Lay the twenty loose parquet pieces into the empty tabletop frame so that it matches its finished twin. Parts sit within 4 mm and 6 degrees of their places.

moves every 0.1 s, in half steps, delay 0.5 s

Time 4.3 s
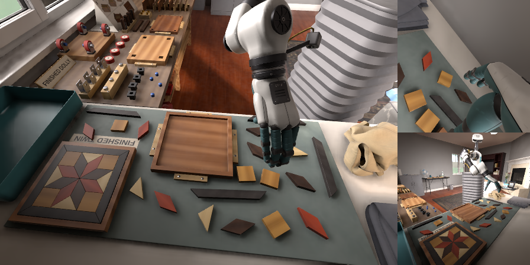C550 R541582315500600500527500404096t515488623i521606624m504606625r487607622l472604602e556499405

R504494506
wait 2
Re500510506
hold
Re498522510
Re500526511
Re500528511
hold
Re500514504
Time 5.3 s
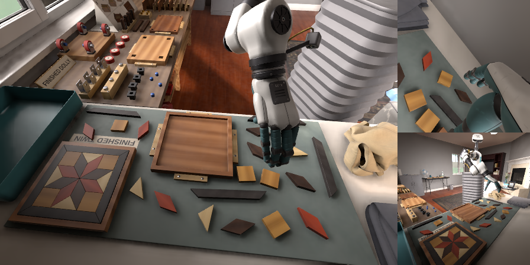C550 R541582315500600500527500404096t515488623i521606624m504606625r487607622l472604602e556499405

hold
hold
hold
R505494504
B499499499
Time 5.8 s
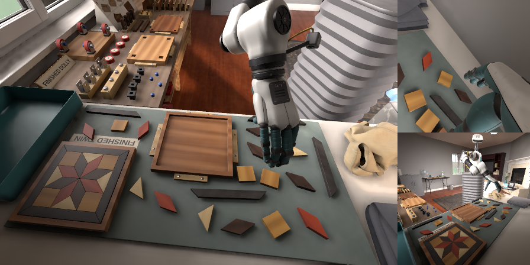C550 R541582315500600500527500404096t515488623i521606624m504606625r487607622l472604602e556504407

B498496498
B497493496
B496490494
B494486491
B493483489
B492481488
B491479487
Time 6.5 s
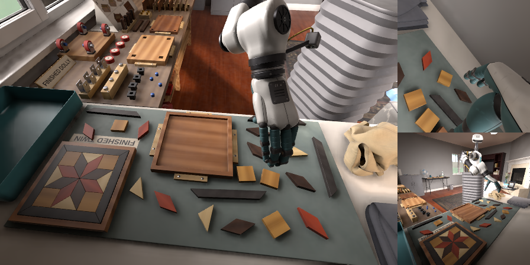C550 R540582316500600500526500404096t515488623i521606624m504606625r487607622l472604602e554504408

B489476485
B488473483
B487470481
B486469480
B485467479
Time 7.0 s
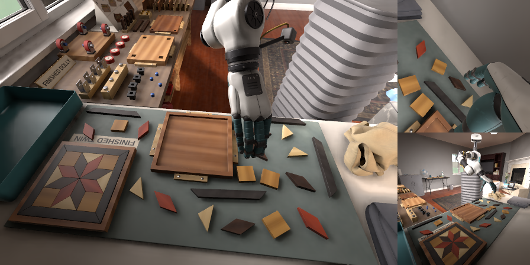C550 R526582322500600500523500403096t515488623i521606624m504606625r487607622l472604602e544505414

B484465478
B484464478
B483463476
R504494506 B483462476
B483462476
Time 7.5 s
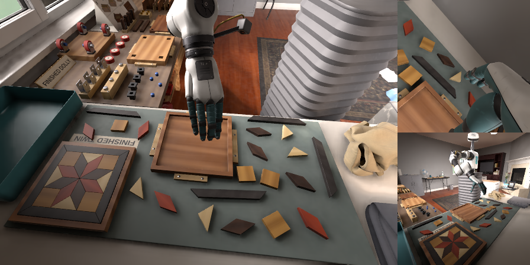C550 R502582335500600500516500401096t515488623i521606624m504606625r487607622l472604602e525504426

B482460475
B482460475
B482460475
B482461475
B483462475
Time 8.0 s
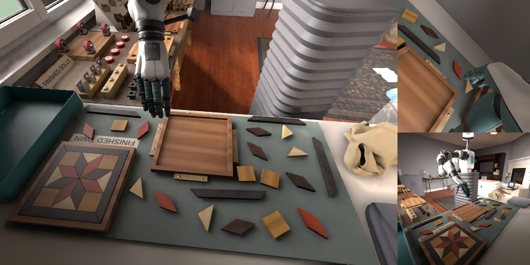C550 R473582354500600500508500400096t515488623i521606624m504606625r487607622l472604602e503504443

B483462476
B483463477
B484464478
B485466478
B486468479
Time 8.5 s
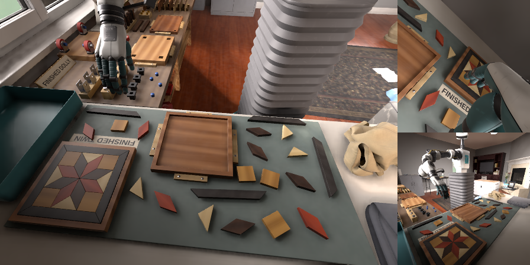C550 R443582377500600500499500400096t515488623i521606624m504606625r487607622l472604602e481504463

B486470481
B487471482
B488474483
B490477485
B491479487
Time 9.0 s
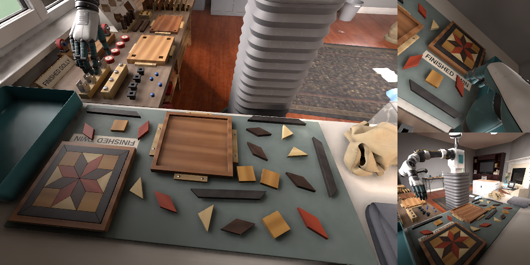C550 R420582398500600500491500400096t515488623i521606624m504606625r487607622l472604602e466504478

B492482489
B493485490
B495488492
B496490494
B497494496
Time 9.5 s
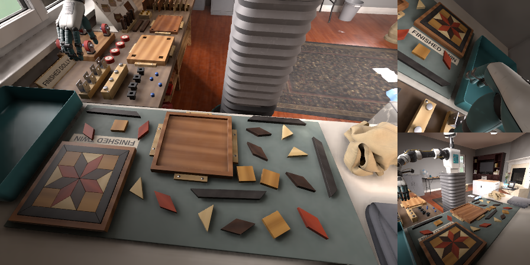C550 R401582418500600500485500401096t515488623i521606624m504606625r487607622l472604602e452504497

B499497498
hold
hold
hold
hold
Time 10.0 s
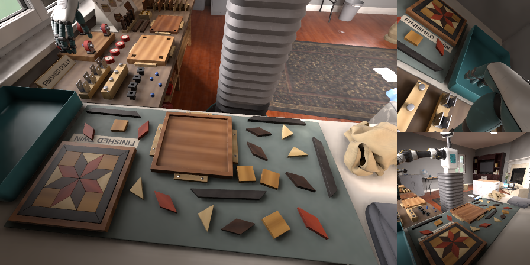C550 R393582428500600500482500402096t515488623i521606624m504606625r487607622l472604602e447504504

hold
Rm500497500
Ri498500500m500480498r500487501l500497502
Ri496500500m501453483r500460494l502476507
Ri495500500m502444459r502439468l506444494
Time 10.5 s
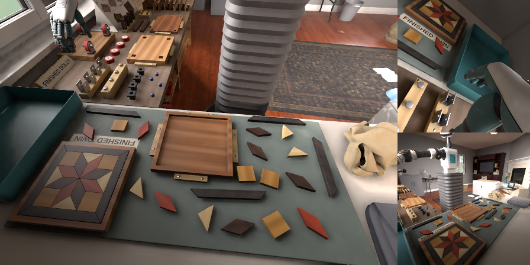C550 R393582428500600500482500402096t515488623i521606624m504606625r487607622l472604602e447504504

Rm502460454r503449451l507439465
Ri498500500m501484467r502475453l504462454
Rm501497486r501495474l501490464
Rr500500490l500500488
Rr500500498
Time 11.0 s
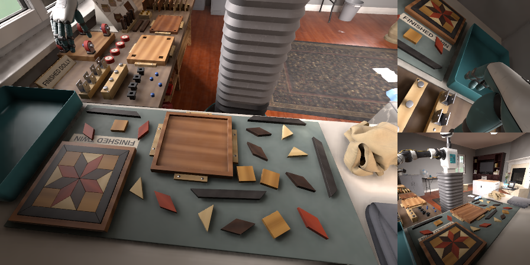C550 R392582428500600500481500402085t515488623i518605624m505571617r487578620l473589608e447504504

R508492501r500500499l501500498
R508492497497500501500l501500498
R509488489492498503500
R509486480488498503500l500501499
R510480472482498506500e502514505
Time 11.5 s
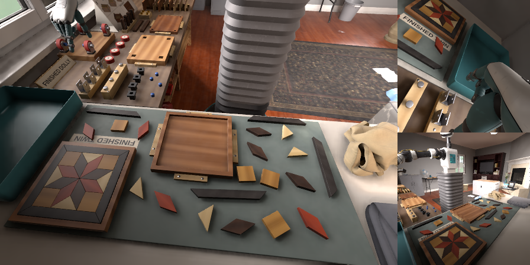C550 R392582428500600500481500402072t515488623i516605624m506544575r490540567l478538562e447504504

R508478464477498508500e504516506
R509474458473498508500e505518509
R506470455470502509500
R502466453468506508500
R497466455468512508500
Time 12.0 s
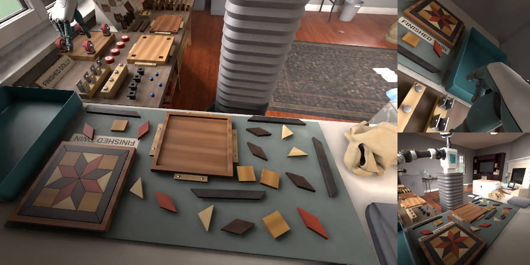C550 R393581425498600494482494402072t515488623i516605624m506544575r490540566l479539560e447506504

R493470460466516508500
R491474466468522504500
R488482471470526498500
R488492477474532494500
R492504484479534489500e518554499
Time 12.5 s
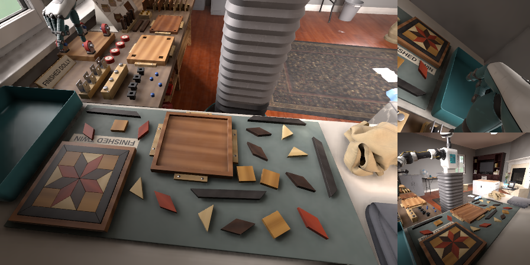C550 R393576414492596475483474405072t515488623i516605624m506544575r490540566l478539560e448509505

R500518485484532482500e519548497
R512536488490530476500
R522552483496526472500
R530560480505520474500
R536568481515512480500
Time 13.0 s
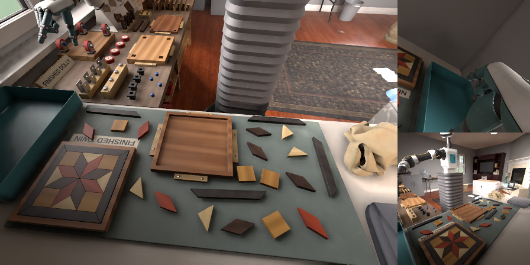C550 R388571404484587453464451421072t515488623i516606624m506544575r490540566l478539560e452522506

R534568482524504490500
R529564484530496500500
R526558485533488505500
R527552483533482505500
R533546479531478504500
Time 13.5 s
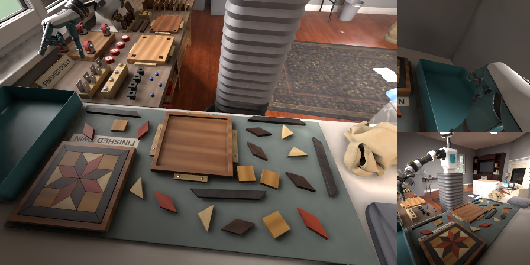C550 R392583400491587452439457433072t515488623i516606624m506544575r490540566l478539560e457535502

R541540476529476503500
R547534472527472503500
R550528469523470501500
R553520468520468500500
R552516470516470498500
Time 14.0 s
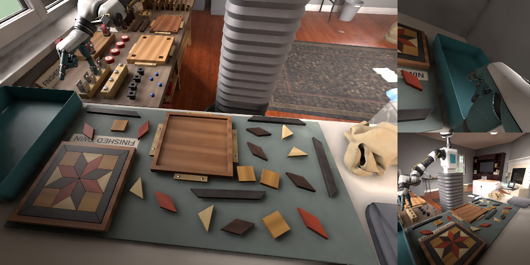C550 R397597397494596472443473422072t515488623i516606624m506544575r490540566l478539560e462544493

R549510471514470497500
R546506474510474498500
R541502476507476499500
R534500482505480498500
R526498485503486499500
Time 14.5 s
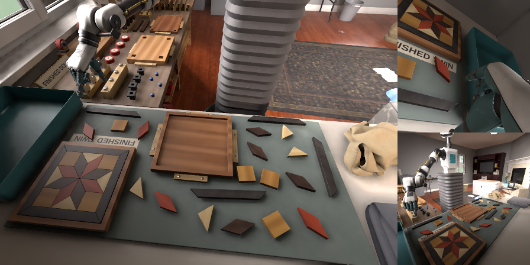C550 R408606391497600491462491408072t515488623i516606624m506544575r490540566l478539560e468549480

R519496491503490499500
R510496496
hold
R504496502
hold
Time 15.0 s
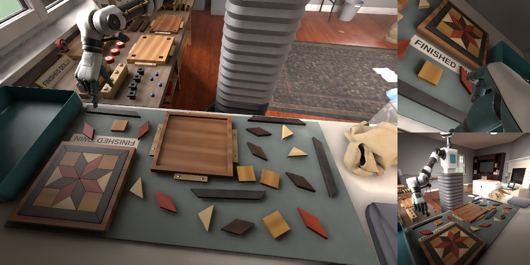C550 R418609385500600499483499402072t515488623i516606624m506544575r490540566l478539560e471550471

hold
hold
hold
R504494502
R503492503
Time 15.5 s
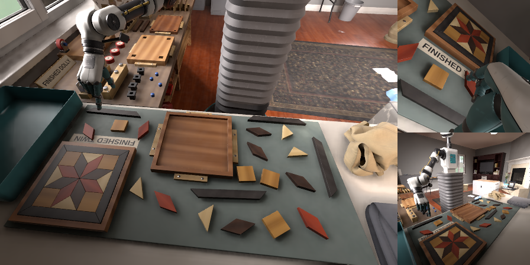C550 R420609383500600500487500401072t515488623i516606624m506544575r490540566l478539560e472550469

R503492503
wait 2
R504504502t500508502i500493502
R504516500t500512501i500489501
R504534500t500511501i500488501
R504548500t500510498i500488495
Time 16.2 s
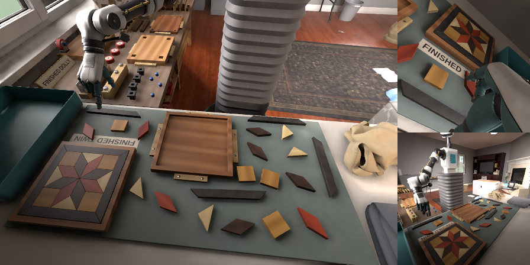C550 R420608383500600500487500401072t515488623i516606624m506544575r490540566l478539560e471550470

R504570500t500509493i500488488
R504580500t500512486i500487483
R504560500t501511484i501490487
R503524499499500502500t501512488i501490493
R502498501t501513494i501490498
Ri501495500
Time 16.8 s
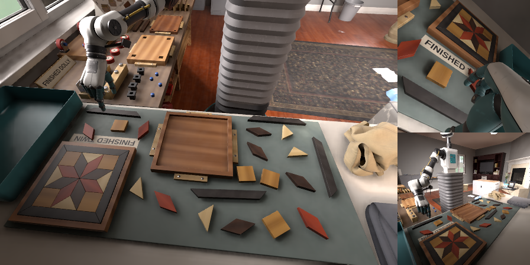C550 R420614383500600500487500401051t515501624i516591625m506544575r490540566l478539560e473551467

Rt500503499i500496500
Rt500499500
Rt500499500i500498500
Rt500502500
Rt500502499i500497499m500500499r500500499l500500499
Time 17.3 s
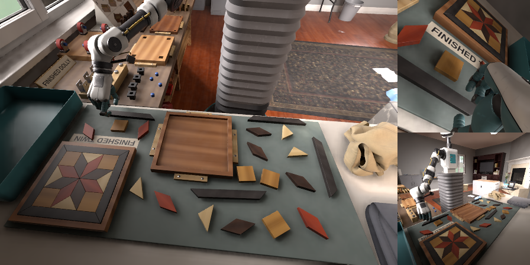C550 R420626383500600500487500401023t517520607i517572607m506544575r490540566l478539560e476550459

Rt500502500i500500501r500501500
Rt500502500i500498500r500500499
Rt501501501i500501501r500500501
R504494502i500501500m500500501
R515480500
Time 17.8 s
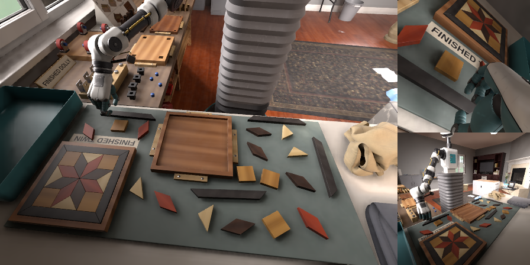C550 R420626383500600500487500401017t517524606i517568607m506543575r490540566l478539560e476550459

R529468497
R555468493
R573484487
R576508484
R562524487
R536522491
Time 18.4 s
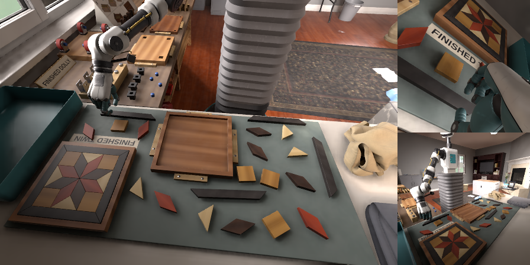C550 R422624382500600500487500401014t518526607i517567608m506543574r490540566l478539559e476551460

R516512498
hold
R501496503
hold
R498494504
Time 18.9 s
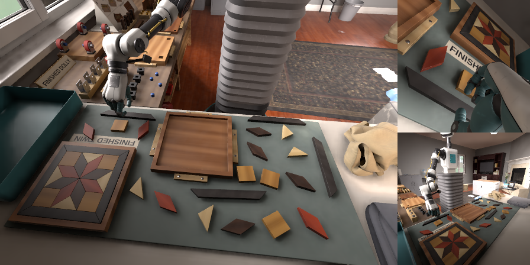C550 R437625379500600500487500401014t518526607i517568608m506543575r490540567l478539559e483559467

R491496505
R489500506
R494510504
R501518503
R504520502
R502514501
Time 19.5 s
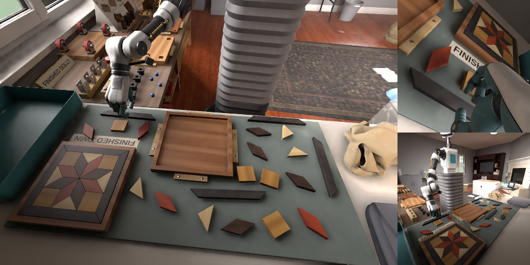C550 R437626379500600500487500401014t518526607i517568608m506543575r490540567l478539559e483559467

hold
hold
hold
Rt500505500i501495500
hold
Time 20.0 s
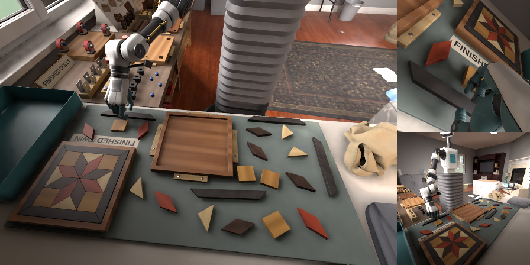C550 R435629380500600500487500401014t518526607i517568608m506543575r490540567l478539559e483558465

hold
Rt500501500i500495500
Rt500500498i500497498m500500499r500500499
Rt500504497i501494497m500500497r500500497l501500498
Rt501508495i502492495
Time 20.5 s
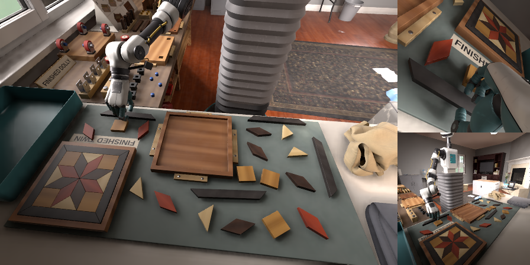C550 R435630380500600500487500401011t518529607i518566608m506543575r490540567l478539559e483558464

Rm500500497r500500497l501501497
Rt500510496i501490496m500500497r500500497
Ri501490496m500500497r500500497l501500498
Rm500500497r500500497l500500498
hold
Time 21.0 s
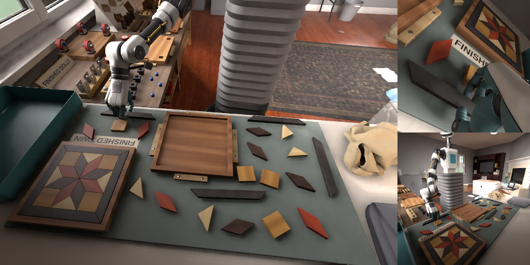C550 R435630380500600500487500401009t518529606i518563607m507544573r490540565l479539558e483558464

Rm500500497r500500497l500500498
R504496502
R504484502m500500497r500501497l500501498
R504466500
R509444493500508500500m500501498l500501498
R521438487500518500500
